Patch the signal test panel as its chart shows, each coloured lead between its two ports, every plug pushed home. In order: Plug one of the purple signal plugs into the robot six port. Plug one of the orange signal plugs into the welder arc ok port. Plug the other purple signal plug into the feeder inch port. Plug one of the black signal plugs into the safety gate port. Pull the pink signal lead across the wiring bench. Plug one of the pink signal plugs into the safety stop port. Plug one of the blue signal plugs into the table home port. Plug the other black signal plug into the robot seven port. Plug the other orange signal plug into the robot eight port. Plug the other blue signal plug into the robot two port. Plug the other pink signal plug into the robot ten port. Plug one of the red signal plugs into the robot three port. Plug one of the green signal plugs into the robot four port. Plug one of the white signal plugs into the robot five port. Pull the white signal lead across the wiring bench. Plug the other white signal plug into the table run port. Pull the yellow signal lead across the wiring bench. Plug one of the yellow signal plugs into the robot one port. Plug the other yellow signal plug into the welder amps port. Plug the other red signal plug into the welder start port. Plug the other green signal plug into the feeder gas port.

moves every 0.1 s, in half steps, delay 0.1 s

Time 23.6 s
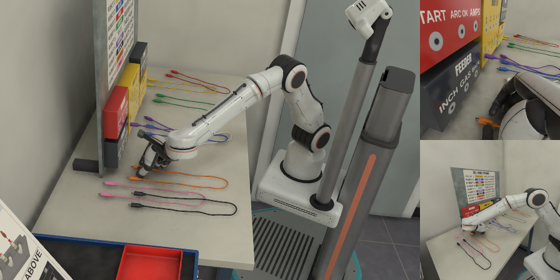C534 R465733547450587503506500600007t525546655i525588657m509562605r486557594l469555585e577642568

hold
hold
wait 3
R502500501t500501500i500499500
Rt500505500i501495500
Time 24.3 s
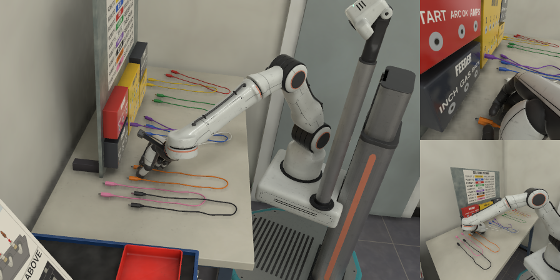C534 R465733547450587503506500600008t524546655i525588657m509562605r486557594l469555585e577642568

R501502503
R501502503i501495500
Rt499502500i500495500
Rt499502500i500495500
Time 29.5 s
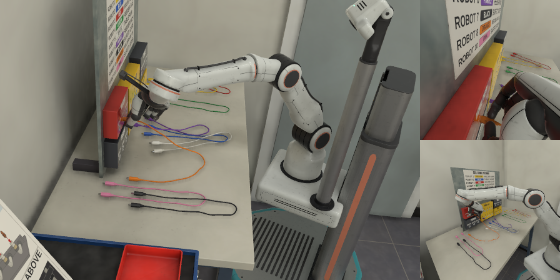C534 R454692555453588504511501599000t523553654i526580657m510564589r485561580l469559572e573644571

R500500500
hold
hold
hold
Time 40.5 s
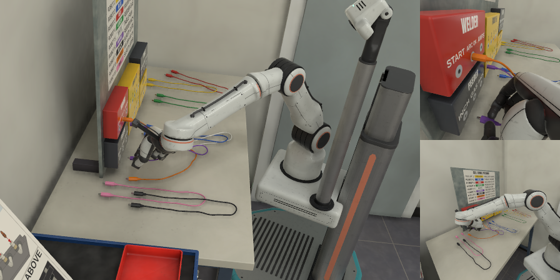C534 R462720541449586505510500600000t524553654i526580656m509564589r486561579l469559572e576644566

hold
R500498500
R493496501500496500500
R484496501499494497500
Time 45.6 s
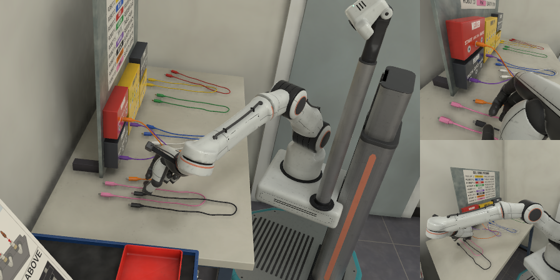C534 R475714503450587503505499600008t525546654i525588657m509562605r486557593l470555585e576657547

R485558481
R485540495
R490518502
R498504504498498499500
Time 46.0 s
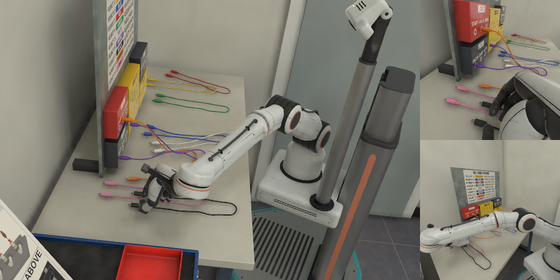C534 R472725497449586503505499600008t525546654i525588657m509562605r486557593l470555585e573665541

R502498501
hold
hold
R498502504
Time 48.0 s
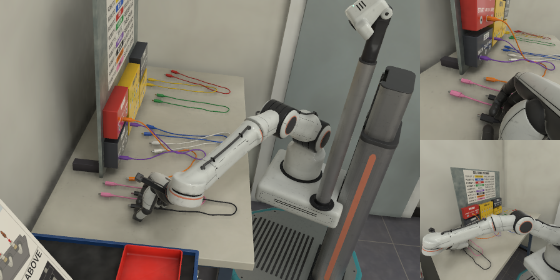C534 R469733497450586502504500600008t525546654i525588657m509562605r486557593l470555585e571668541

hold
R501498503
hold
hold
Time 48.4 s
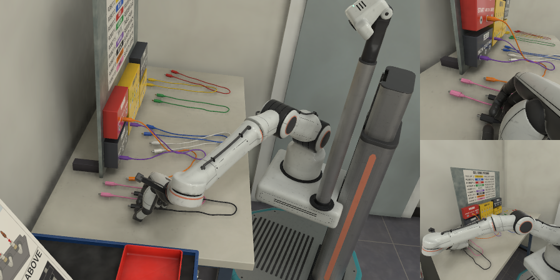C534 R469733497450586502504500600007t525546654i525588657m509562605r486557593l470555585e571668541

hold
R502500501t499503501i500495500
hold
R502502501t500504500i501495500
R501504503t500503500i501495500
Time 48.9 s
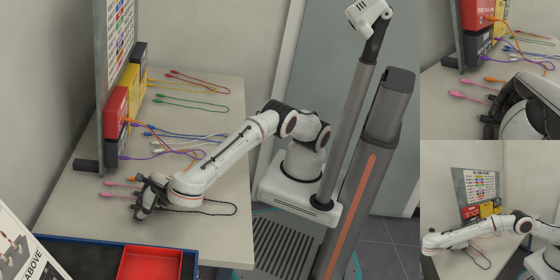C534 R469733497450586502504500600004t525548655i525584657m509562605r486557593l470555585e571668541

Rt500503500i501495500
Rt500498500i500499500
Rt500504498i501496497m500500498r500500499l500501498
R501500503t500509495i501491494m500499495r500500496l501500496
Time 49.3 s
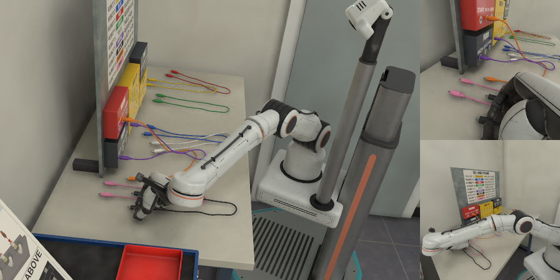C534 R469733497450586502504500600000t525550655i526581657m509562605r486557593l470555585e571668541

R505486503t501514494i502487493r500500496l501501496
R507466504t501511496i502490495m500500495r500500496l501501496
R509444509t500507498i501493498m500500495r500500496l501501496
R509430518t500505498i500495498m500500496r500501496
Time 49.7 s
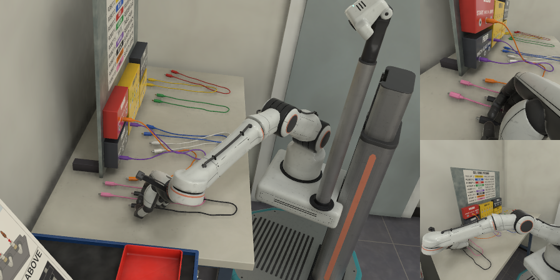C534 R470730497450586502504500600000t525551654i526579656m509561600r486557589l470556580e571667541

R507416530t501506497i501494497m500500496r500501496l500501497
R503410539t501508497i501492496m500500496r500501496l500501497
R501406547499502497500t501509496i502491495m500500496r499501496l500501497
R500408551t501511495i502490494m500501496r499501497l500501497
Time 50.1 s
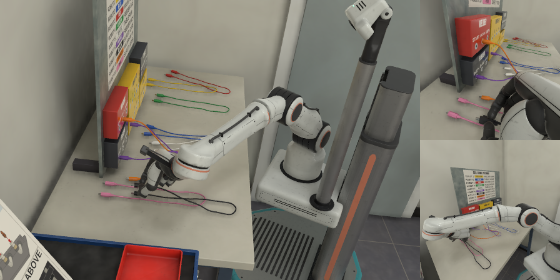C534 R471712502450586502503500600000t525551654i526579656m509561594r486558584l470558576e574658546

R501414558t501512494i502488494r499502498
R502424568t502513493i503487493m500502498r500502498l500501498
R502434583
R501450589t501515493i502487493r500501499
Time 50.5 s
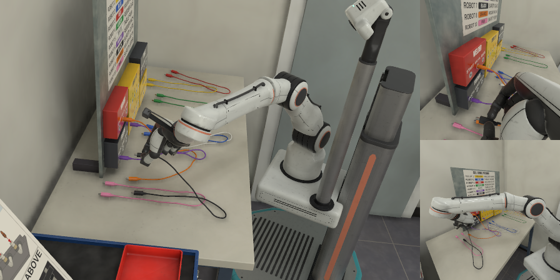C534 R471693515451587501504501600000t525551654i526579656m509563590r486560580l469559573e578649555

R501464598500504500500t501515493
R503472604
R502484606
R502492606503502499500
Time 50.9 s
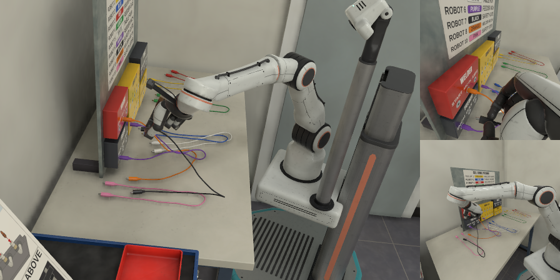C534 R471685536451587501505501600000t525552654i526579656m509563589r486561579l469559572e584638569

R504496606
R503496604501502498500
R502498606
R502498606
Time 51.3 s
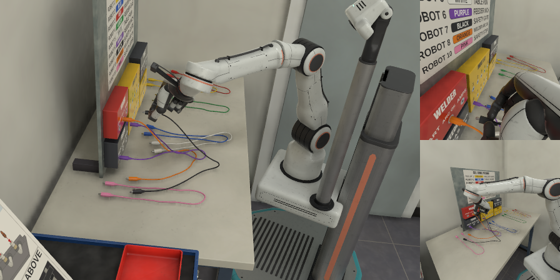C534 R472684559451587502505501600000t525552654i526579656m509563589r486561579l469559572e592631581

R505498605
R504498606503504499500
R504498606
R501498603
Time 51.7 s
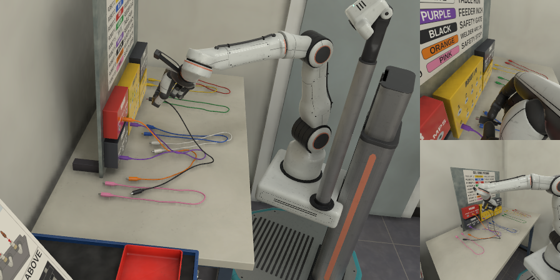C534 R472684582452588502506501600000t525552654i526579656m509563589r486561579l469559572e600628590

R502498606500502500500
R502500606
R502500606
R503502604
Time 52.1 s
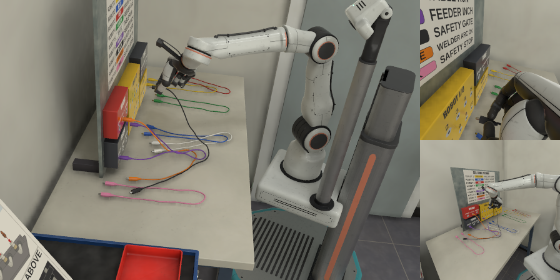C534 R472685605452588502506501600000t525552654i526579656m509563589r486561579l469559572e605626596

R503510604
R503518604502504501500
R503530599503504499500
R501544594
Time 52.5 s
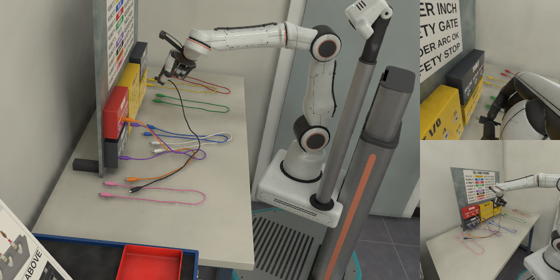C534 R473687627452588502507501600000t525552654i526579656m509563589r486561579l469559572e608625599

R503560581
R502572572
R501580561502502501500
R500584551
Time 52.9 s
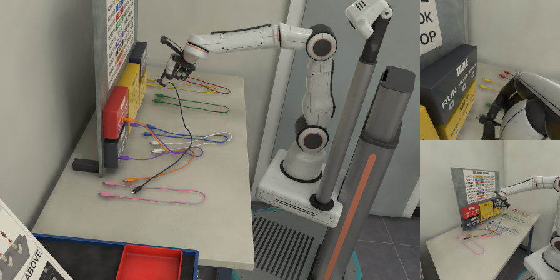C534 R473700646453588503507501600000t525552654i526579656m509563589r486561579l469559572e606626601

R493584546500504500500
R484570537
R475548523
R471524510
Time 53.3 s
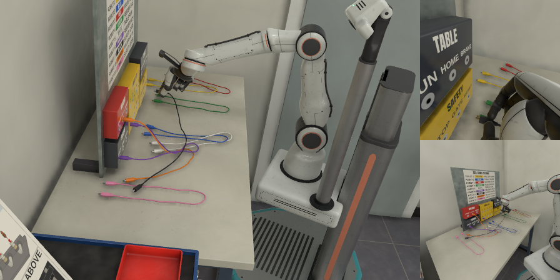C534 R471718656453588503509502600000t525552654i526579656m509563589r486561579l469559572e598627603

R480508504
Rt502513494i502489495m500501499
R500498500502500501500t502512495i502490496
Rt501507497i501494498r499501499
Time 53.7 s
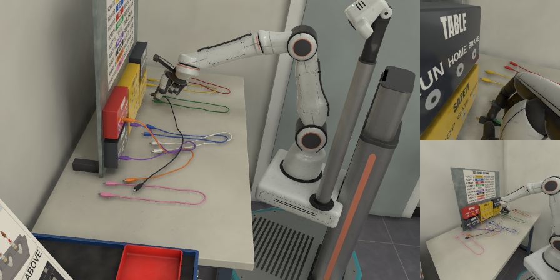C534 R467721658453588503509501600000t525552654i526579656m509564589r486561579l469559572e593629604

hold
Ri501494497
hold
hold
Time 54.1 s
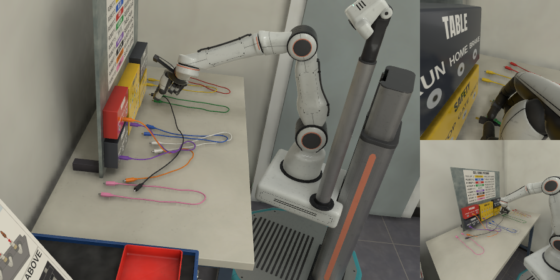C534 R467721658453588504509500600000t525552654i526579657m509564588r485561579l469559572e593629604

hold
R494494499500498500500
R486492497502498501500
R481494497502498501500
R483496498
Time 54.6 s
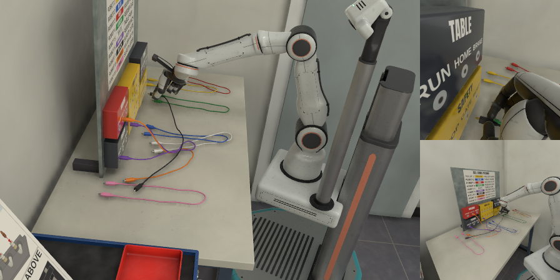C534 R465721657453588504508500600000t525552654i526579657m509564588r485561579l469559572e592629604

R484496501
R488498501
R490498502
R493496501
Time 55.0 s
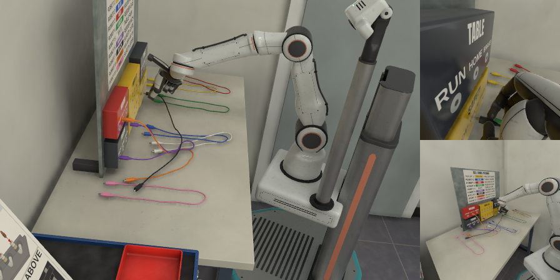C534 R461721657453588504508500600000t525552654i526580657m509564588r485561579l469559572e588631605

R496498500t501508496i501492496m500500501
Rt502509496i502490495
Rt502511495i502489494
Rt502512494i502488493
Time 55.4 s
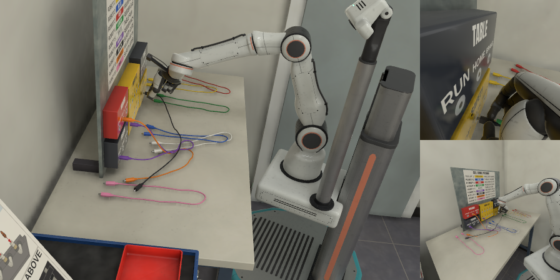C534 R460720657453588504508500600000t525552654i526579657m509564589r485561579l469559572e588631605

Rt503516492i503484491r500500501l500500501
Rt503522489i504480488
R498498499t504523488i505479488
R496498498i505478487r500500499l501500500
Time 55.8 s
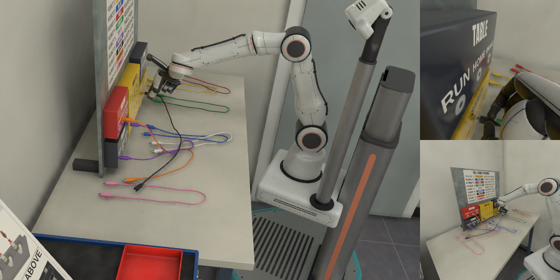C534 R460720657453588504508500600000t525552654i526579656m509564589r485561580l468560572e588631605

R495498497
R492498498
R490498497
R488498497499498502500
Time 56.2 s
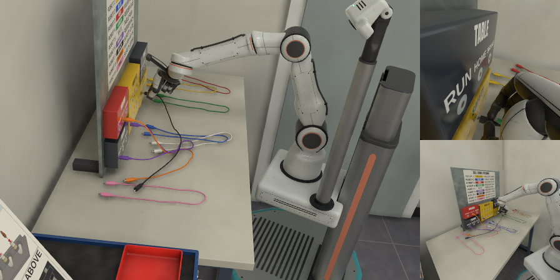C534 R460721657453588504508500600000t525552654i526579657m509564589r486561579l468560572e587631605

R487498496
R484496497
R484496497
R484498497
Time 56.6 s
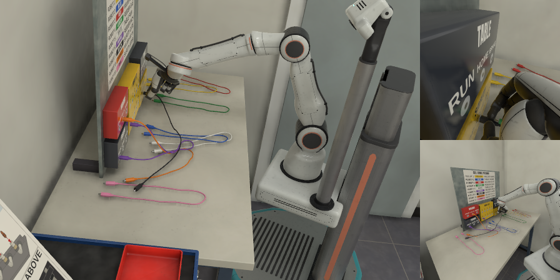C534 R458721657453588503508500600000t524553654i526579657m509564589r486561579l468560572e586631605

R482498496
hold
hold
R489498495t502511495i502488494
R494498495t501500500i500499500
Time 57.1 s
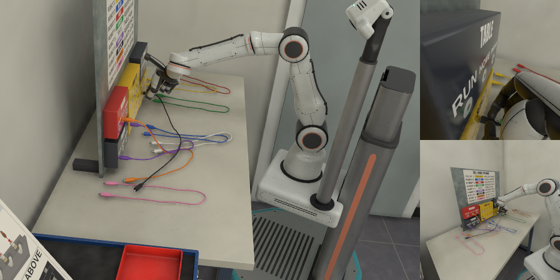C534 R458721657452588503508500600000t523553654i526580657m509564589r486561579l468560572e586632605

R495498496t500499500i500501500
R500498496t500498500i500501500
R504500497501500498500t500497500i500501499
R506498496t500497500i500501499
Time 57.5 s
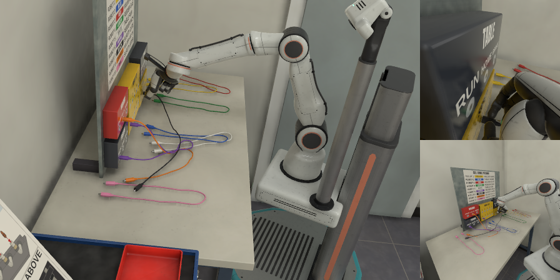C534 R457720657452588503507500600000t523552654i525582657m509564589r486561579l468560572e586631605

R520490496t501495500i500506499m500498506r500498505l501497503
R538476496i499506499m500497510l500498504
R548454488t501497501i499504500m500498511r500496506l501498508
R549434477i499500500m499500508r500499508l501499505
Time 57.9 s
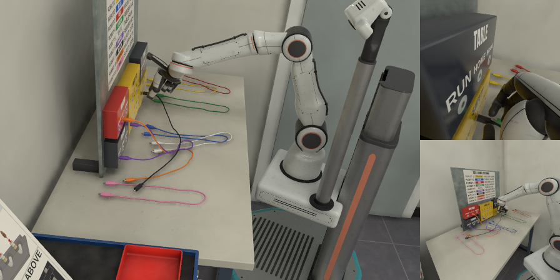C534 R461718656453588504507500600007t524547654i525588656m509562595r486559583l469557575e590630604

R536420462i500498500m499500503r500499506
R520414450m500500503r500501505l501500502
R515412438r500500503l501500502
R519418429500498500500m500501503l500500502
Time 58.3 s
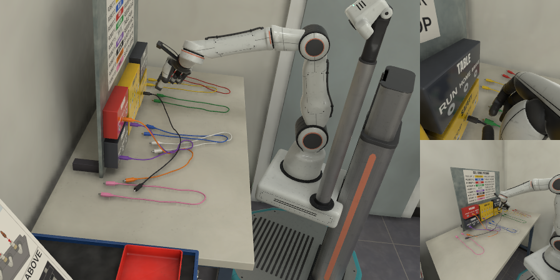C534 R469702648452588504508500600008t524545655i525588657m509561603r486557591l469556581e602627601

R523436420l500500502
R529450409r500500501
R532464402l501499502
R533478400
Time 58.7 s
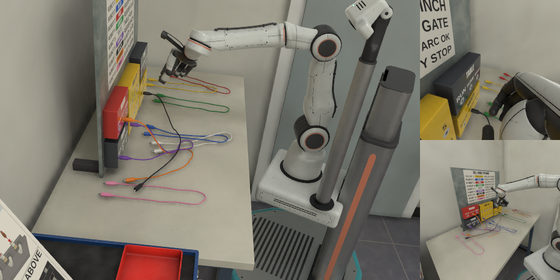C534 R474687631452587504507499600008t524546655i525588656m509562605r486557593l469556583e610625599

R535488397
R536494395
R535498397
R535502397498498499500
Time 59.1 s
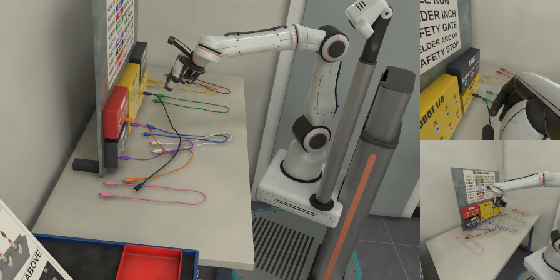C534 R481684608451587505507499600008t524546655i525588656m509562605r486557594l470555585e614625598

R536502395
R534502399
R533506396
R535512397
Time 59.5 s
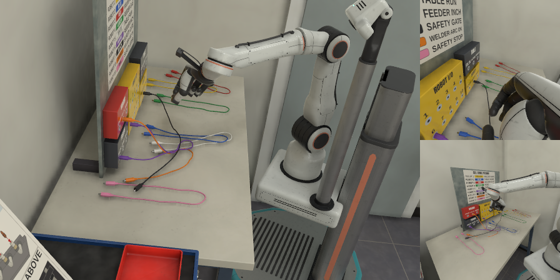C534 R489684586451587505507498600008t524546655i525588656m509562605r486557594l470555585e614625596

R534516399498498499500
R533522400
R534528399
R535534401
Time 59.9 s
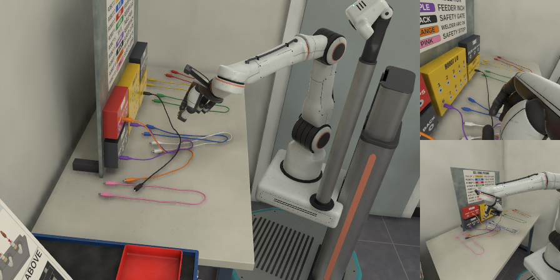C534 R496687563451587505507498600008t524546655i525588656m509562605r486557594l470555585e610626591

R533538405
R533544405497498501500
R532548407
R531552410
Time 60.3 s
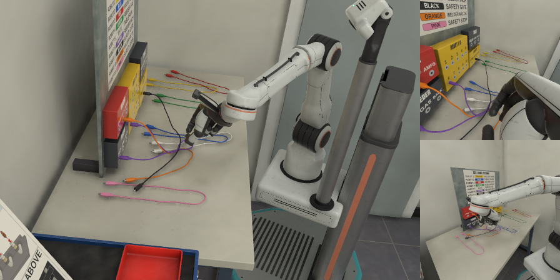C534 R503696541450587505507498600008t524546655i525588656m509562605r486557594l470555585e604628582

R531554410
R531554410
R530554412
R529558414
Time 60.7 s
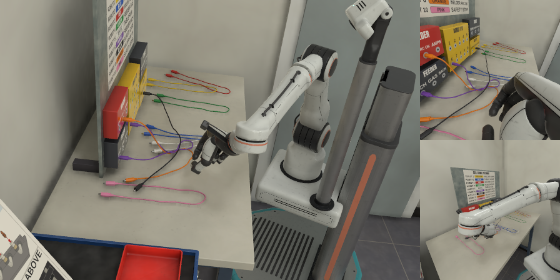C534 R509707522450586505507498600008t524546655i525588656m509562605r486557594l470555585e600633569

R519564425
R507566441
R495556469
R490544488
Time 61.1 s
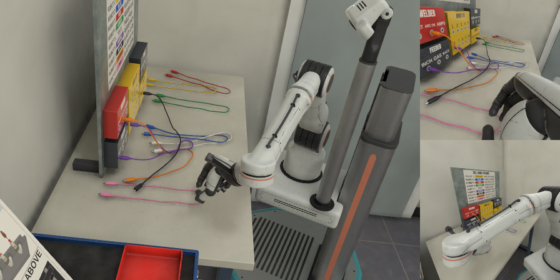C534 R513721505450586505507498600008t524546655i525588656m509562605r486557594l470555585e596640556

R491524500
R496508503498498499500
hold
R502498501
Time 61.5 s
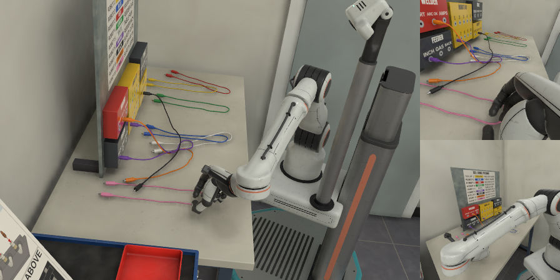C534 R511727504450587504506499600008t524546655i525588656m509562605r486557594l470555585e594642553

hold
R498502504
R495504506
R494506508
